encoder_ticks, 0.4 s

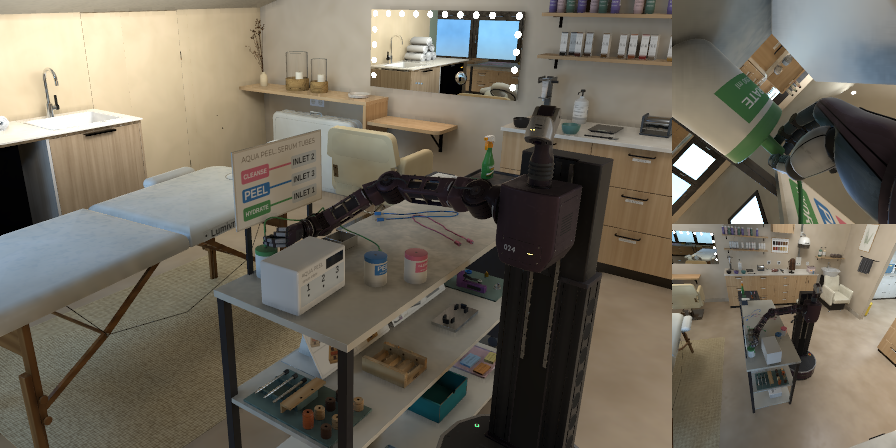R joints 45 89 -87 54 65 47 -51, 436 -701 985, 70 -71 2, 71 70 -2, 7, tips 13 31 104, 19 53 105, 5 49 105, -9 35 47, -18 35 43. Torso joints 643. Base. Camera 1575 700 1713, -67 -65 -35, -69 72 0
2561,3058,1063,2663,2790,2579,1473,7,13,31,104,19,53,105,5,49,105,-9,35,47,-18,35,43,643,0,0,2048

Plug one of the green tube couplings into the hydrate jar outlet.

2553,3047,1058,2650,2796,2587,1473,0,15,50,96,18,43,102,4,39,100,-9,35,47,-18,35,43,643,0,0,2048
